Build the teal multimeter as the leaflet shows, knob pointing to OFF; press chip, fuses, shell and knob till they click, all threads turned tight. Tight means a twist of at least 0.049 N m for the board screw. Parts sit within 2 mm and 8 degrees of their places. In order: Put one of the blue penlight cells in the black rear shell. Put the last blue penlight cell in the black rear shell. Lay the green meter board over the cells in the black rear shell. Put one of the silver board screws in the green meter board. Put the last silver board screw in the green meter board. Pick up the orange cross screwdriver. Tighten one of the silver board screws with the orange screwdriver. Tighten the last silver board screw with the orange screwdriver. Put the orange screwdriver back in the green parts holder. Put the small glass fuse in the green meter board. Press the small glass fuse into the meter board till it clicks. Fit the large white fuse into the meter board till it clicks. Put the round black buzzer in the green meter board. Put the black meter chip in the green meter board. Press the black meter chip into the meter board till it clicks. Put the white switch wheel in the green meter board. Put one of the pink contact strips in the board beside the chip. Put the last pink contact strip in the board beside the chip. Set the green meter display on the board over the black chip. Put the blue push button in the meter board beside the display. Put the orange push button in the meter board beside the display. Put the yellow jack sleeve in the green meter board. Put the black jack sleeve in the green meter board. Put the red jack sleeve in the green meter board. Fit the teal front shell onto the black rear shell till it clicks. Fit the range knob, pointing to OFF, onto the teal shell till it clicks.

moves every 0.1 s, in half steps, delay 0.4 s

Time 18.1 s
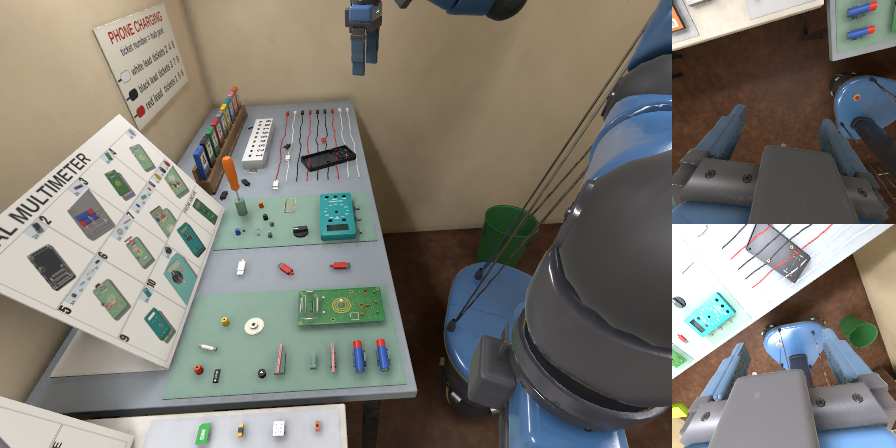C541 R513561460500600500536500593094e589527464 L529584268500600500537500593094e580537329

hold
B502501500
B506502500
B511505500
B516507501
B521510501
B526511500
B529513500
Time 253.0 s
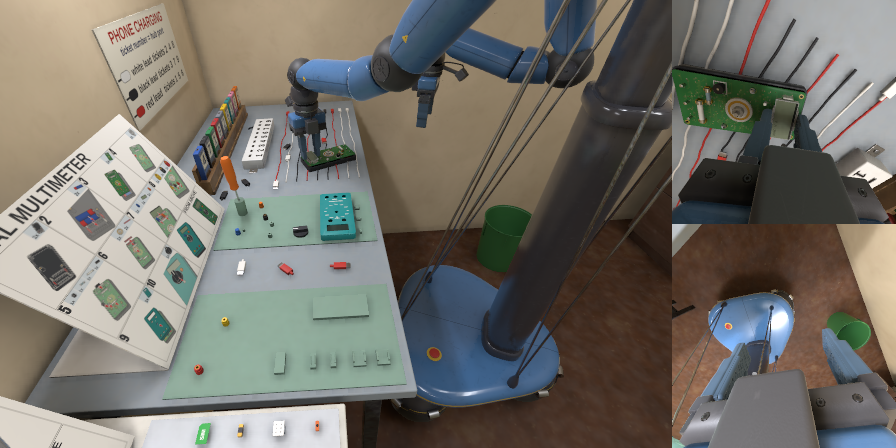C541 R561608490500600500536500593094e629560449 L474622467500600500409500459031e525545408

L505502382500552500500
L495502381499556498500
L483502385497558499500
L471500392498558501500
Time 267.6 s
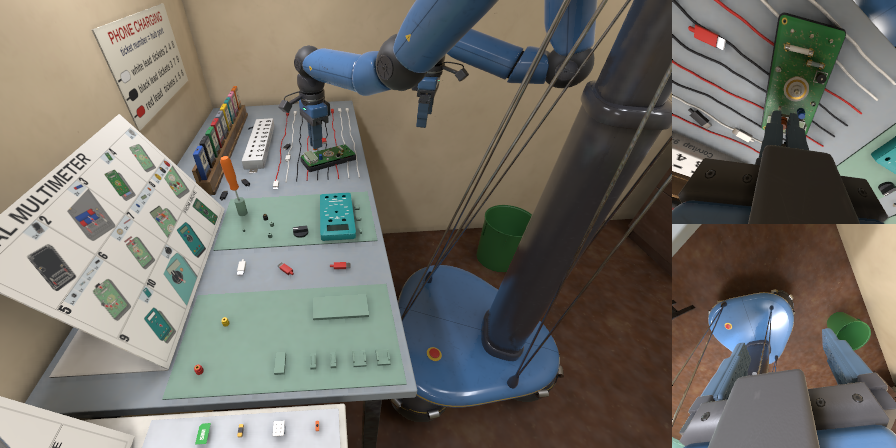C541 R561608490500600501536500593094e629560449 L478618473500600499544499410009e527545411

hold
hold
hold
L498498501
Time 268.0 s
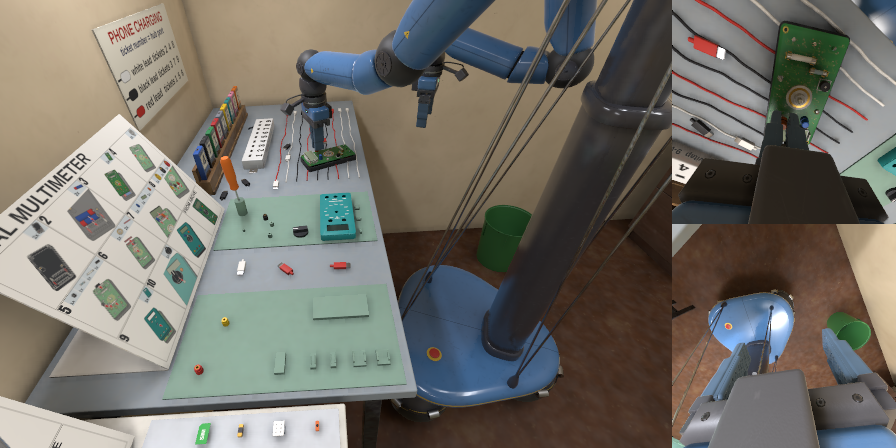C541 R561608490500600501536499593094e629560449 L479620474500600500543500410009e526544412

hold
hold
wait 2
L502502499
L502506499500502500500
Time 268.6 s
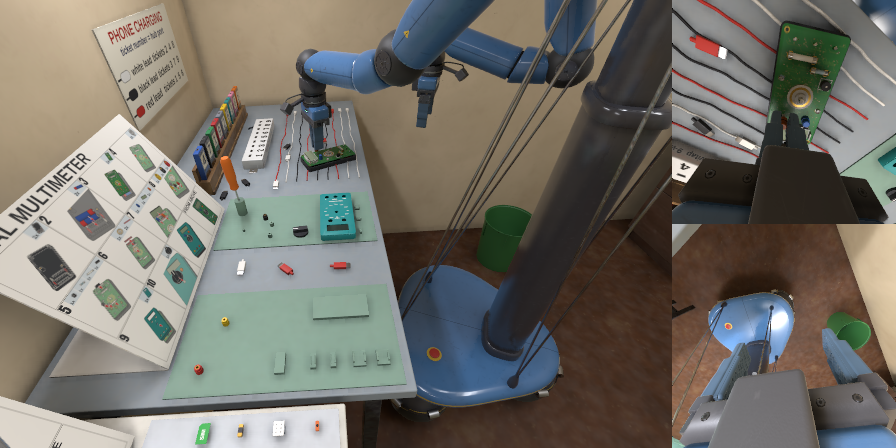C541 R561608490500600500536500593094e629560449 L479620474500600500543500410009e526544412

L500508500
L500510500
L500512500
L500510500
L500506500
hold
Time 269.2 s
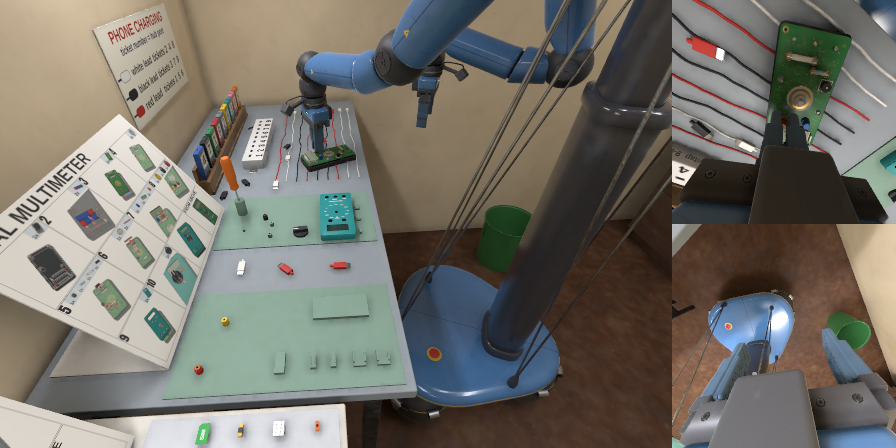C541 R561608490500600501536499593094e629560449 L479621474500600500542500409009e526543412

hold
hold
hold
hold
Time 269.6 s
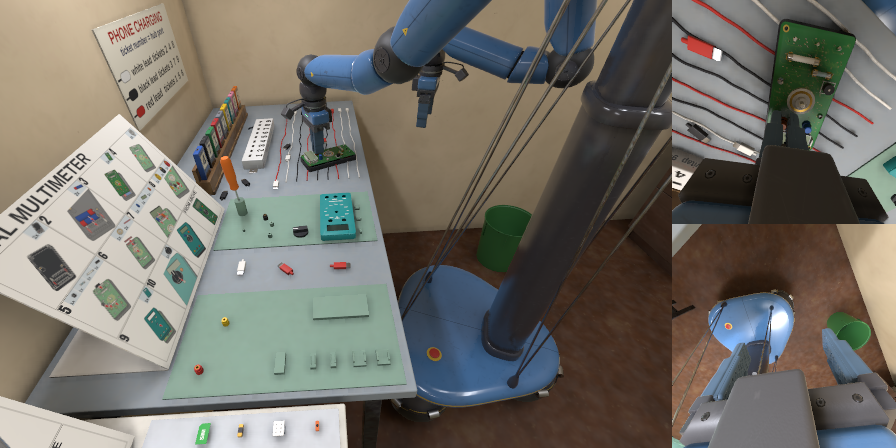C541 R561608490500600501536499593094e629560449 L479623474500600500542500409009e526543413

L501502497
hold
hold
hold
L502502499500500500504
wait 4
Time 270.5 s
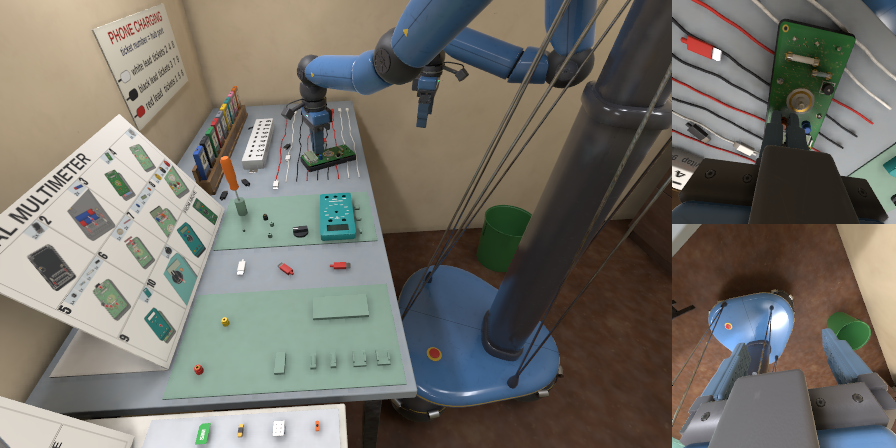C541 R561608490500600501536500593094e629560449 L479623474500600500542500409009e526543413

hold
hold
L500498500
hold
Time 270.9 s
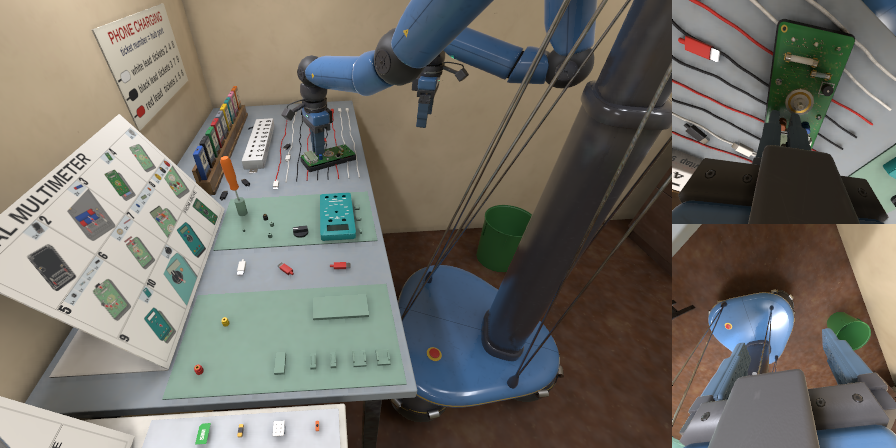C541 R561608490500600500536500593094e629560449 L479623474500600500542500409013e526543413

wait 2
L499488498
L498476494500498500500
L495470479500492500500
L490470459500488500508
L485482433500480500500
L480494412500472500500
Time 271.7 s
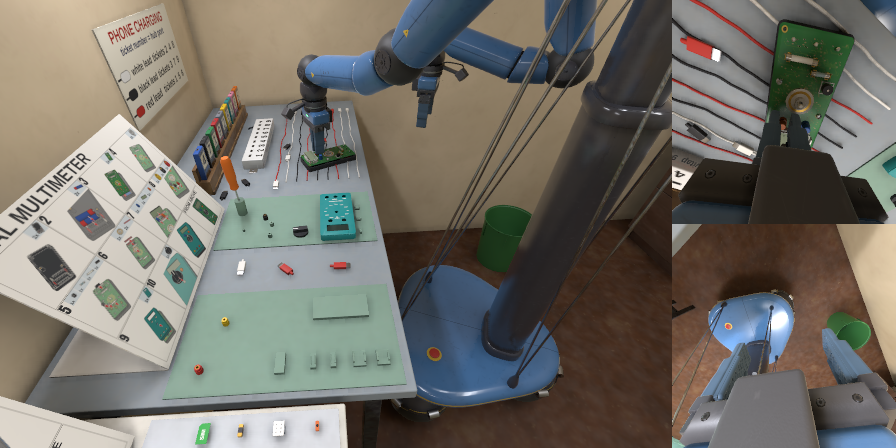C541 R561608490500600500536500593094e629560449 L479622474500600500542500409013e526543412

L473502393499468498500
L470502383499464498500
L470500379498462501500
L470500379498462501500
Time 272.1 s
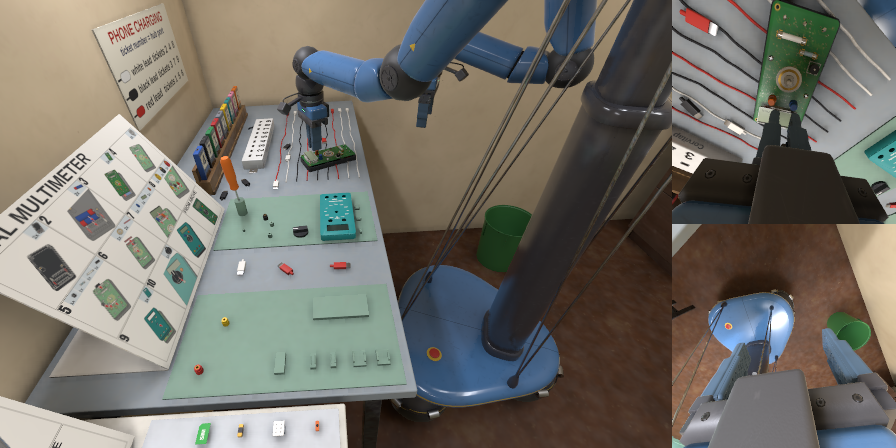C541 R561608490500600500536500593094e629560449 L476616463499600500553501415021e530552401

L471502381500462500500
L470502379500464500500
L470500379497464499500
L470500379497462499500
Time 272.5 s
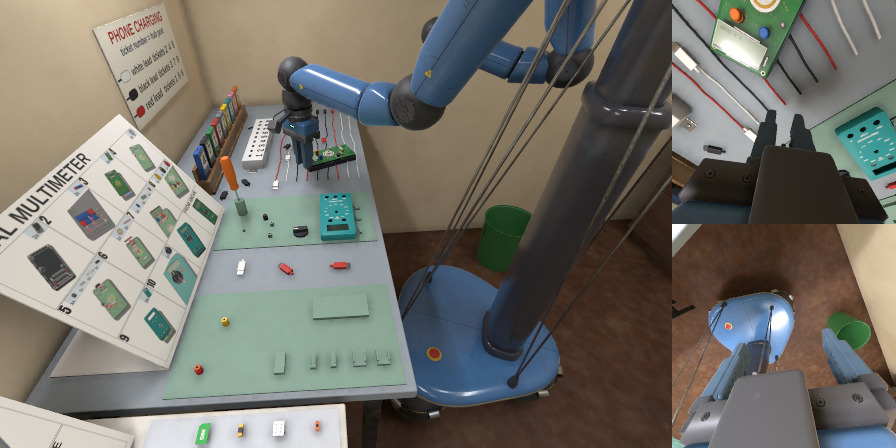C541 R561608490500600500536500593094e629560449 L470616440500600500572500430021e532557389

L470500379498462501500
L470500379498462501500
L470500379498462501500
L469500382498464501500
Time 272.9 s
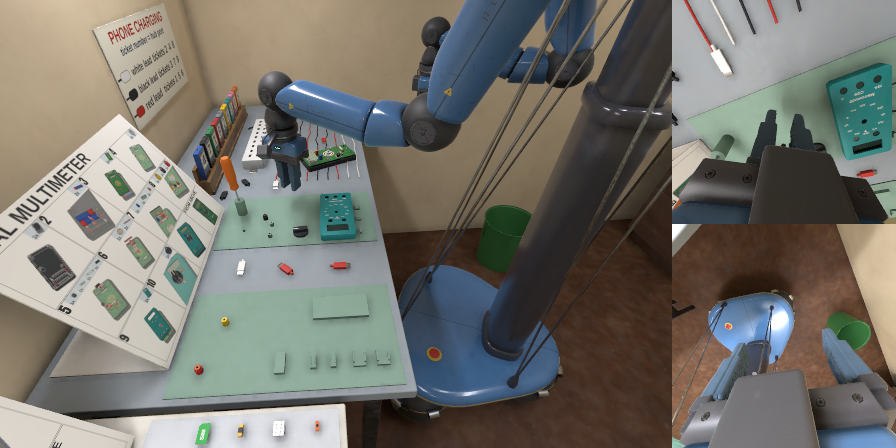C541 R561608490500600500536500593094e629560449 L464616414500600500588500453021e535561378

L469500380500464500500
L469500380500462500500
L469500380498462501500
L469500380498464501500
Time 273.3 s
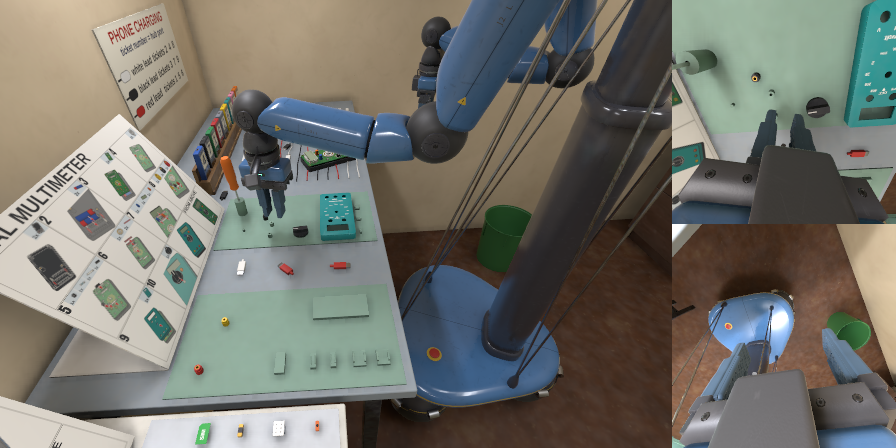C541 R561608490500600500536500593094e629560449 L457617383500600500599500484021e535562369

L472498383498464501500
L471500387498466501500
L475512403498470501500
L482526424498476501500
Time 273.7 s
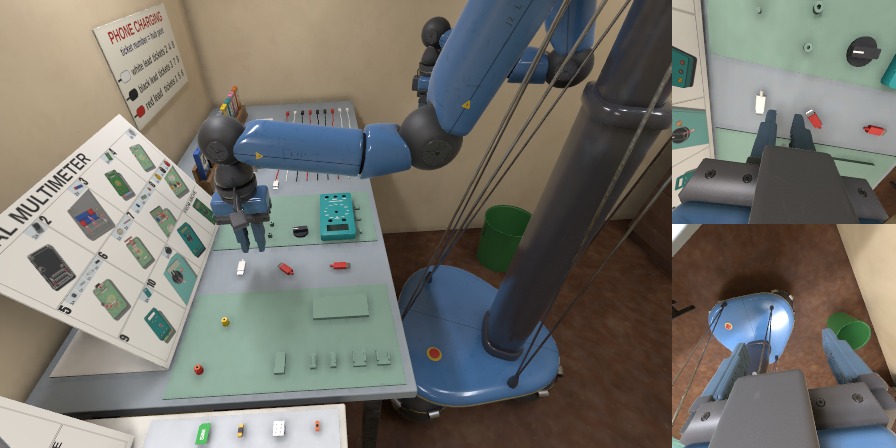C541 R561608490500600500536500593094e629560449 L450617357500600501599500513021e529560361

L487528451498484501500
L493524473500492500500
L496514489500496500500
hold
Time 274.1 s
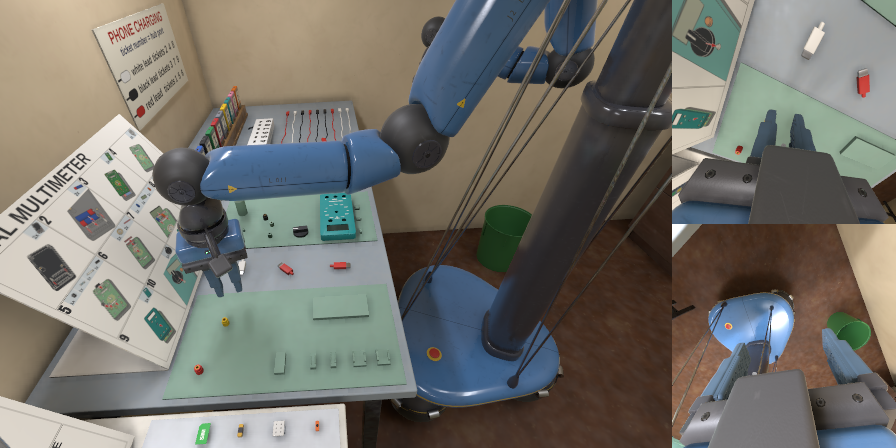C541 R561608490500600500536500593094e629560449 L445618336500600500594500535021e523556355

hold
hold
hold
hold
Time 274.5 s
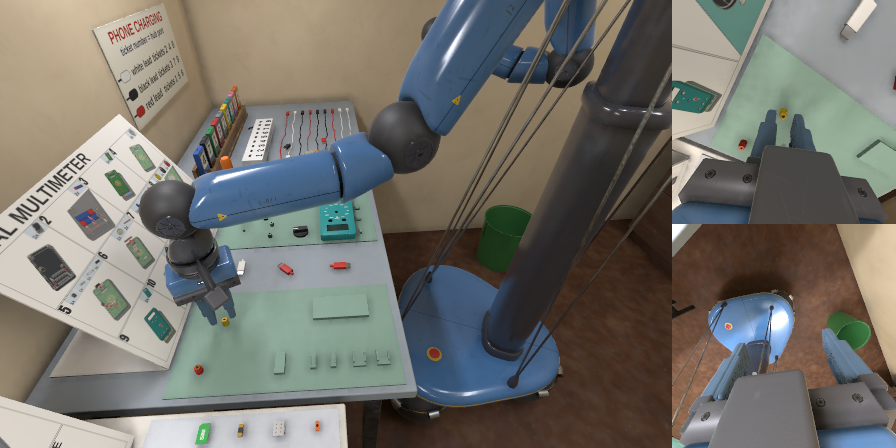C541 R561608490500600501536499593094e629560449 L443623328500600500591500542021e519554351

L500502500
L502506499
L502512499
L502518499
L499514498
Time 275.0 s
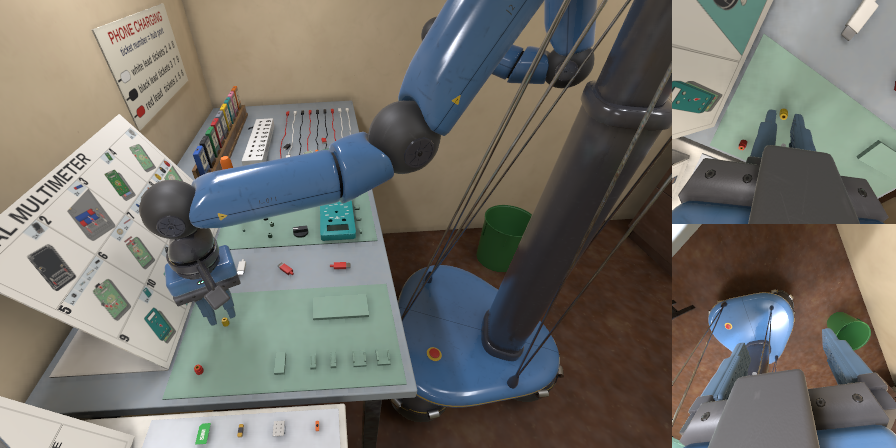C541 R561608490500600501536499593094e629560449 L443623328500600500591500542021e519554351

L499508498
L498504501
hold
hold
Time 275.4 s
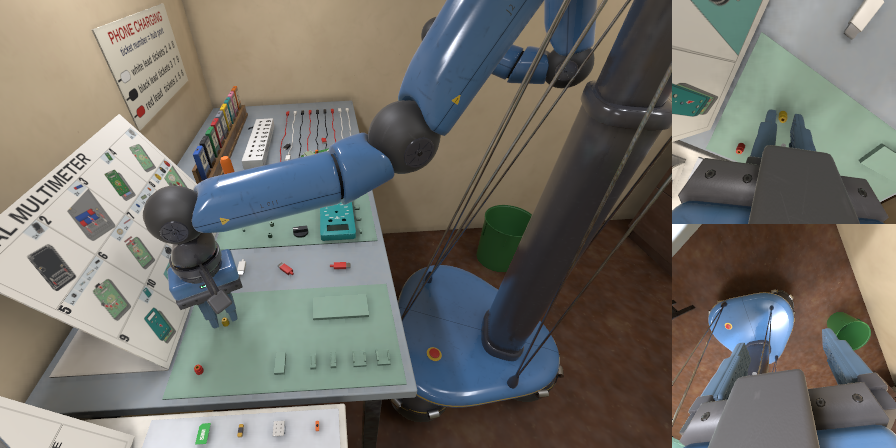C541 R561608490500600501536500593094e629560449 L443626328500600500591500542021e519554351

L502500499500500500487
hold
hold
L500498500
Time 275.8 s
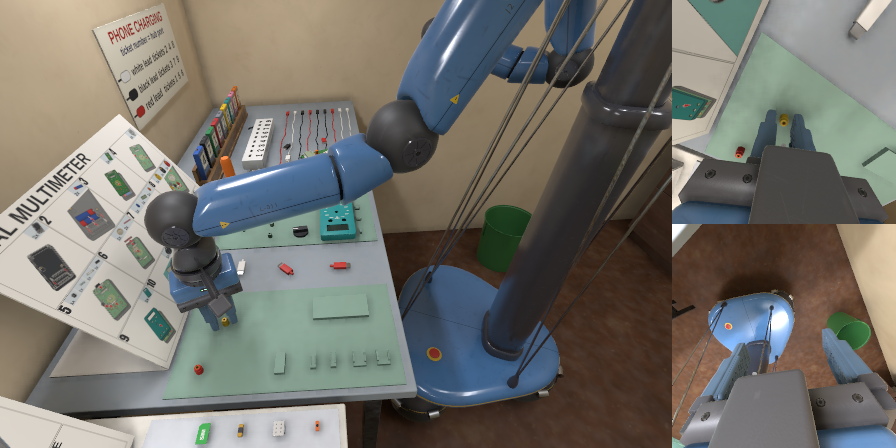C541 R561608490500600501536499593094e629560449 L443627328500600500591500542021e518553351

hold
hold
hold
L500500500500500500497
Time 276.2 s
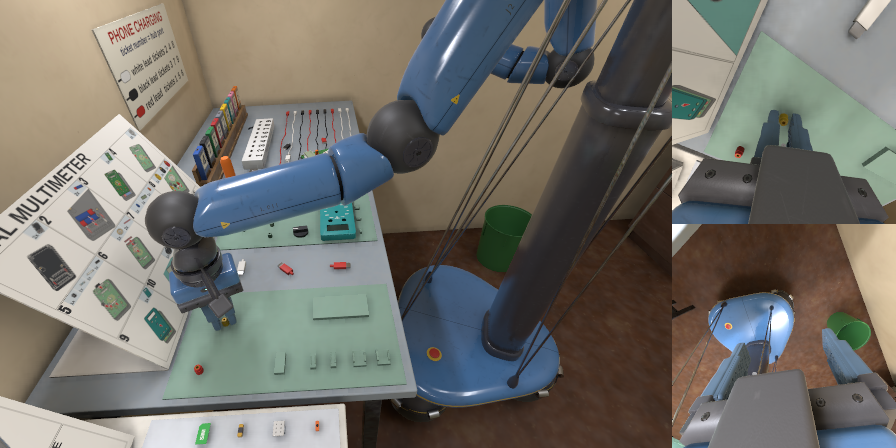C541 R561608490500600501536499593094e629560449 L443627328500600500591500542011e518553351

hold
hold
L501488504
L503474509
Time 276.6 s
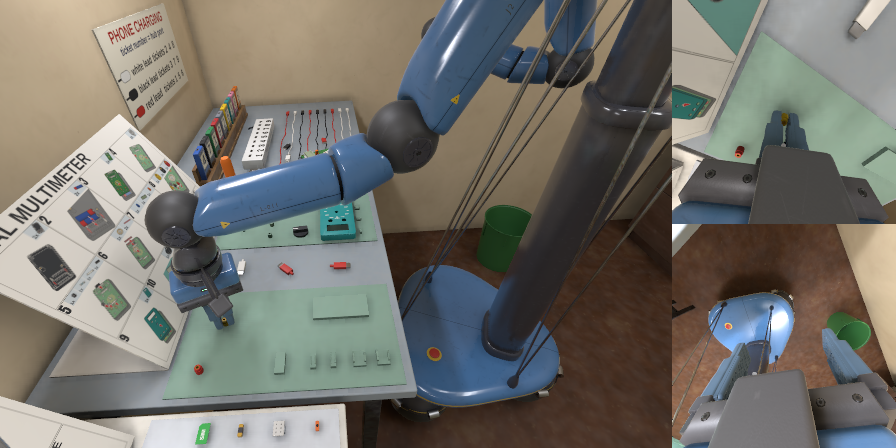C541 R561608490500600501536499593094e629560449 L443627328500600500591500542008e518553351

L509454526
L521444548
L532454574
L540472596
L545488611
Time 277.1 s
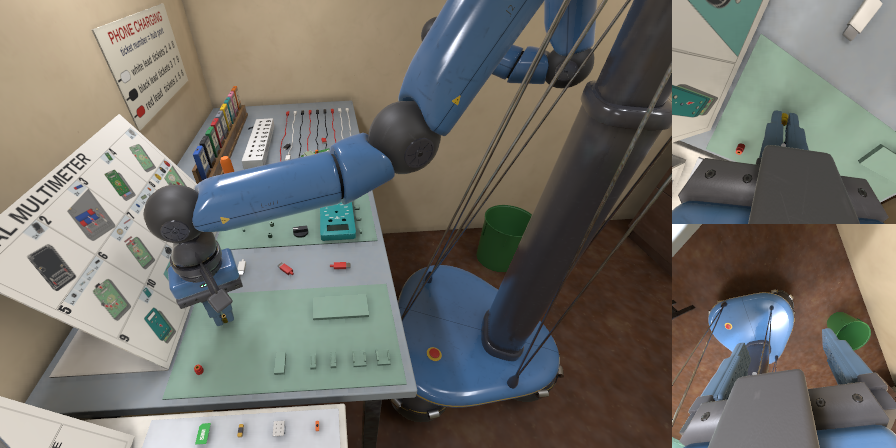C541 R561608490500600501536499593094e629560449 L443624329500600500591500542008e519554352

L549498616
L550500618
L550500620
L551502622
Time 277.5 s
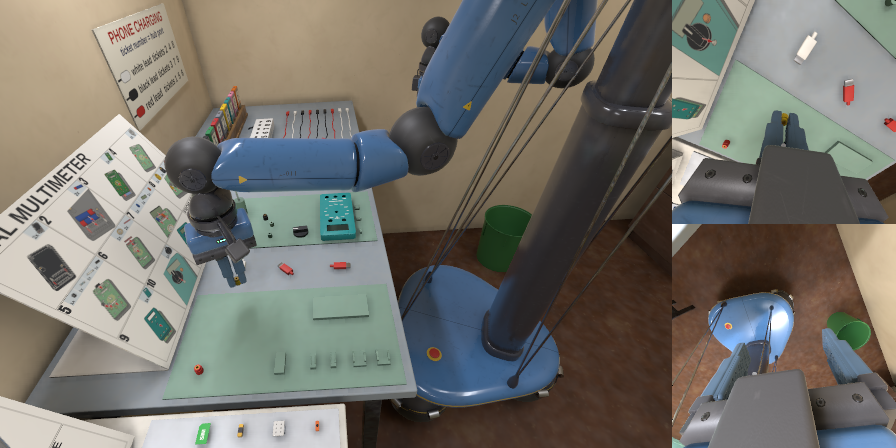C541 R561608490500600501536499593094e629560449 L450615344500600500591500542008e528559358

L550502620
L549500621
L549500621
L550502620
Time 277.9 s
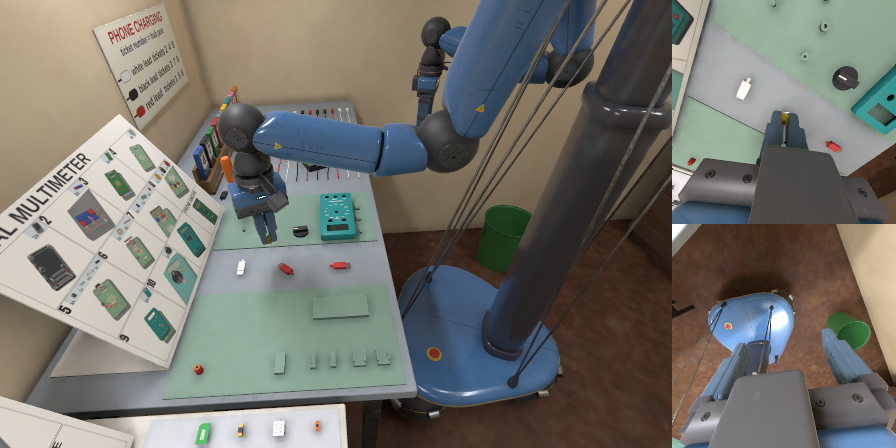C541 R561608490500600501536499593094e629560449 L462614374500600499591500542008e542564367

L550502620
L549500621
L549500621
L550500620
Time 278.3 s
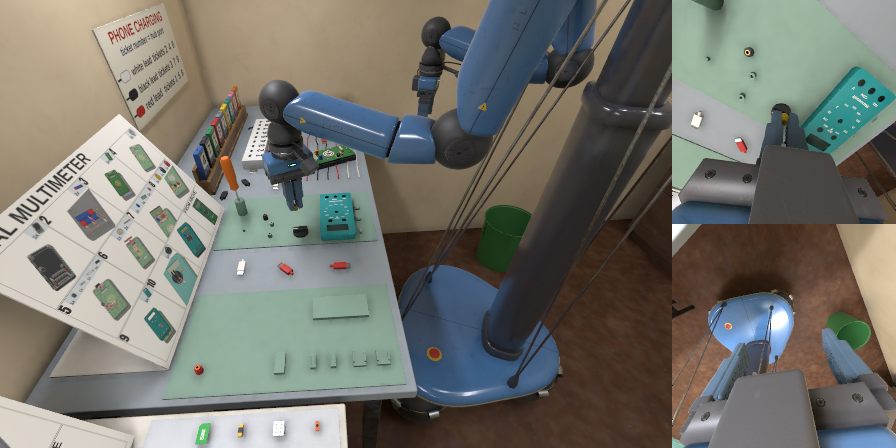C541 R561608490500600501536499593094e629560449 L471614397500600499591501542008e546564370

L549500621
L549500623
L549500623
L548500619
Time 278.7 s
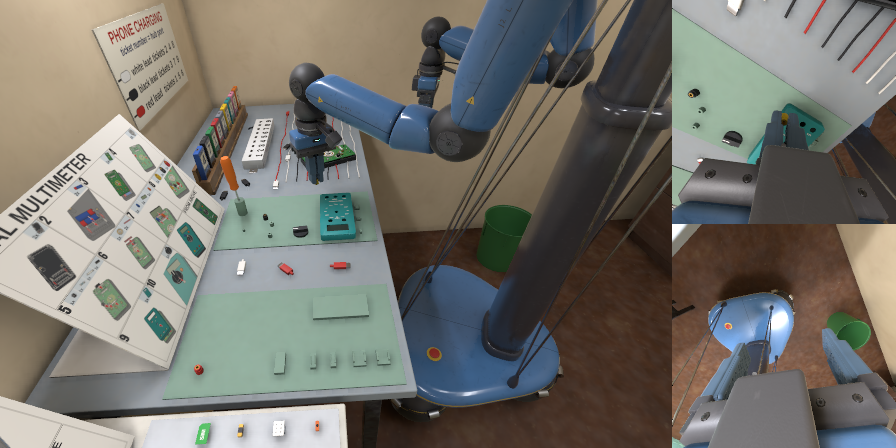C541 R561608490500600501536499593094e629560449 L482614423500600499591501542008e546564376

L547502615
L541508600
L534518579
L523524553
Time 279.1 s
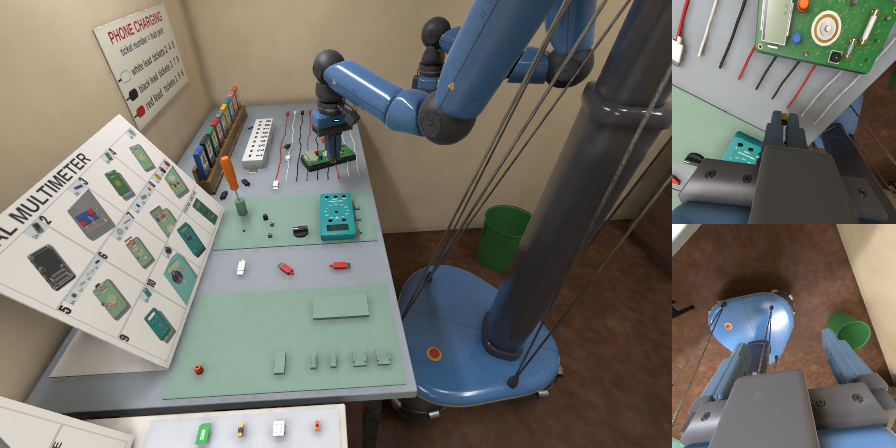C541 R561608490500600501536499593094e629560449 L493614449500600499591500542008e543561388

L513524531
L505514513
hold
hold
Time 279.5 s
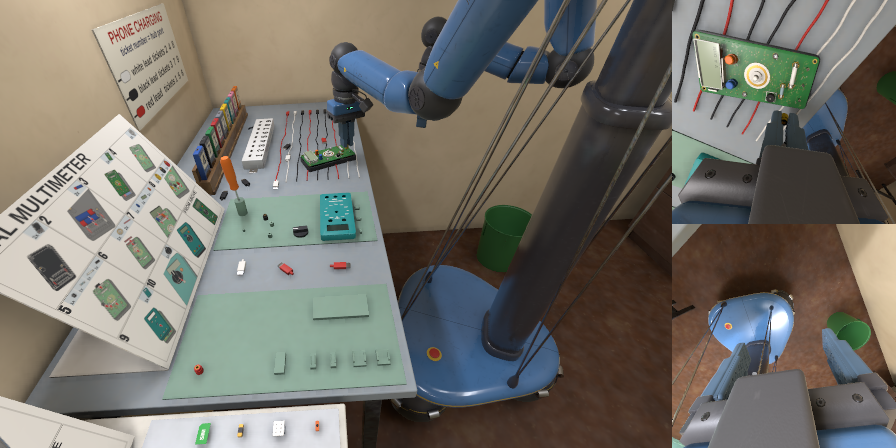C541 R561608490500600501536499593094e629560449 L502617472500600499591500542008e541555403

L500500500
hold
hold
L500500500
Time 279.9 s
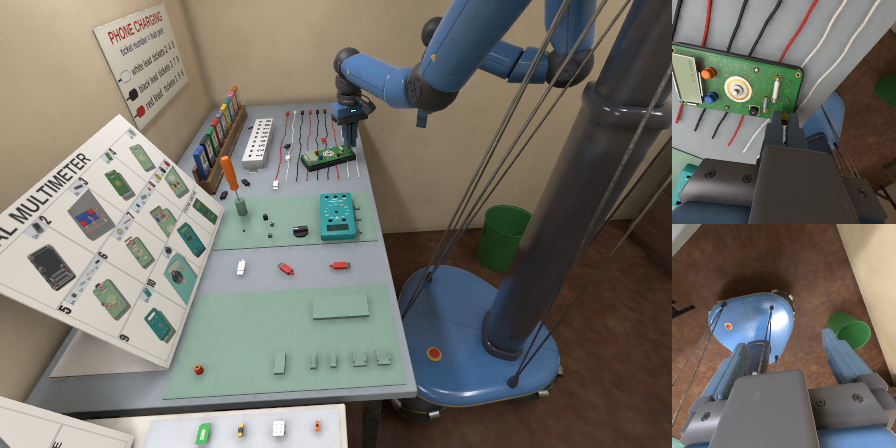C541 R561608490500600501536499593094e629560449 L503620475500600500591500543008e541554405

L500502500
L500506500
L500510500500502500500
L500512500
L500510500
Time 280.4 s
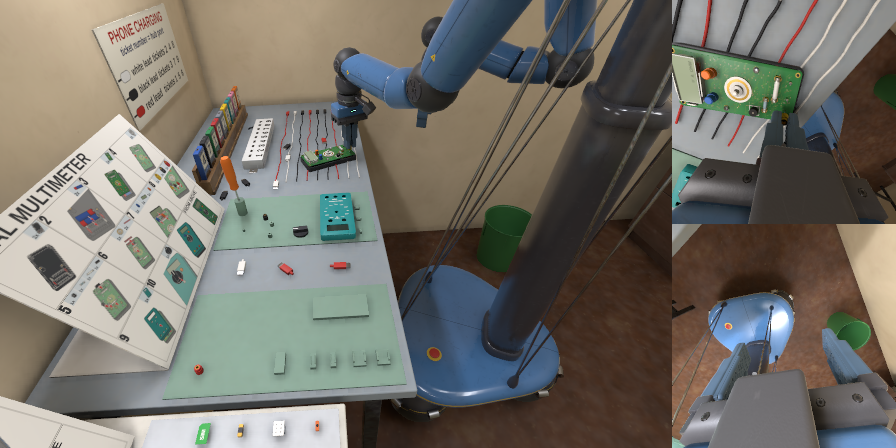C541 R561608490500600500536500593094e629560449 L503620475500600500591500542008e541554405

L500506500
L500504500
hold
hold
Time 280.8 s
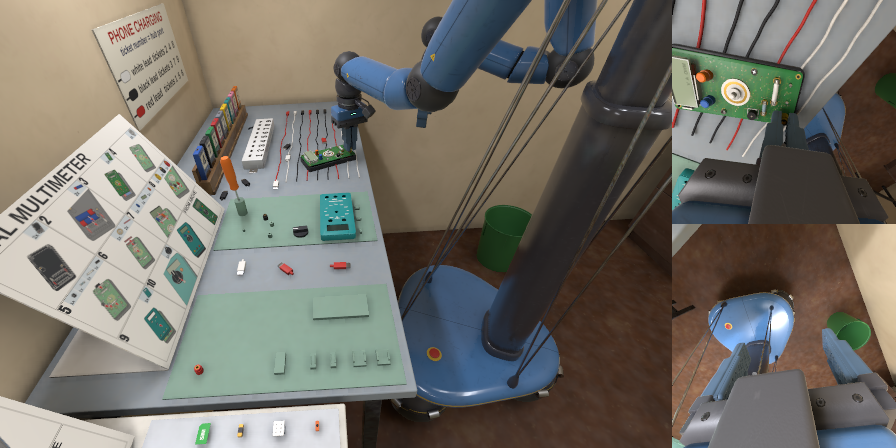C541 R561608490500600501536500593094e629560449 L503623475500600500591500542008e541554405

L500502500500500500504
hold
hold
hold
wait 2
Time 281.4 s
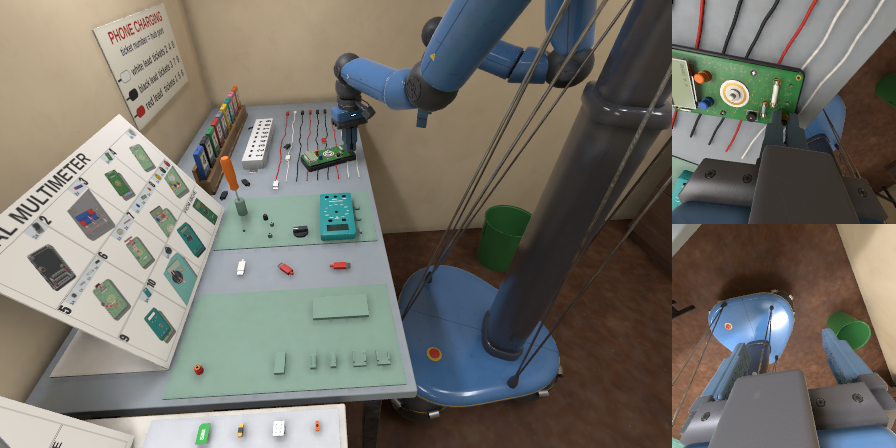C541 R561608490500600501536499593094e629560449 L503623475500600500591500542008e541554405

L499488498
L498476494
L490470484
L479470469500500500509
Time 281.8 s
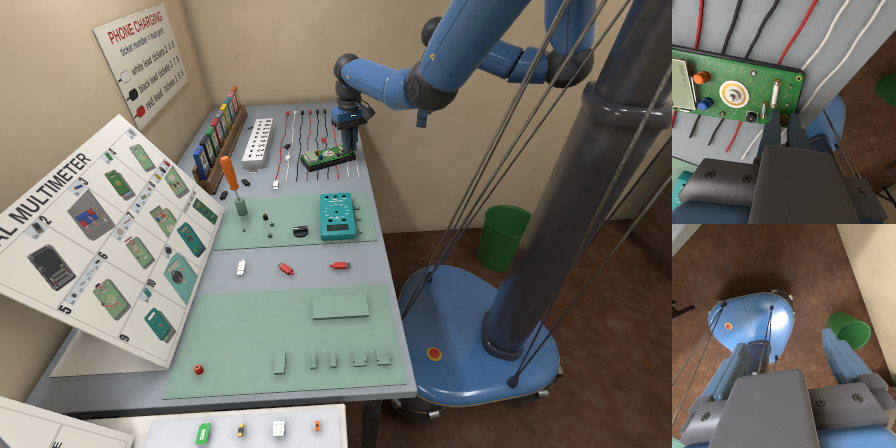C541 R561608490500600500536500593094e629560449 L503623475500600500591500542012e541554405

L461482450
L449494433
L439500415
L432500407
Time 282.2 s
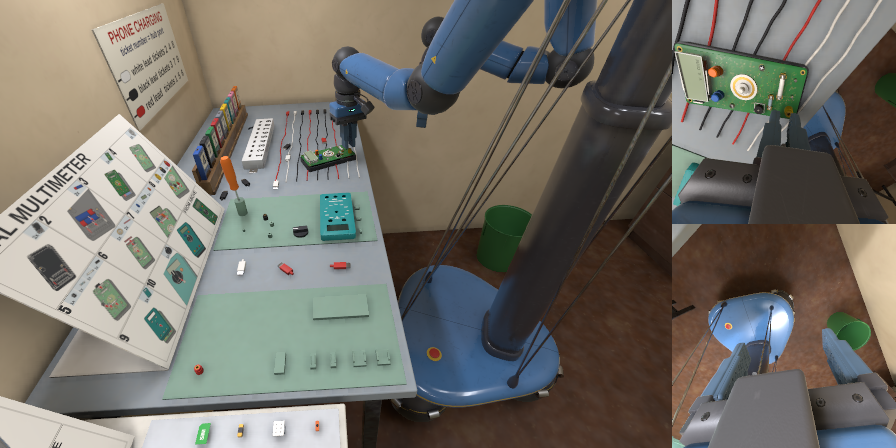C541 R561608490500600500536500593094e629560449 L502618472500600500591500542012e541555403

L428500404
L428500402
L428500404
L428500404
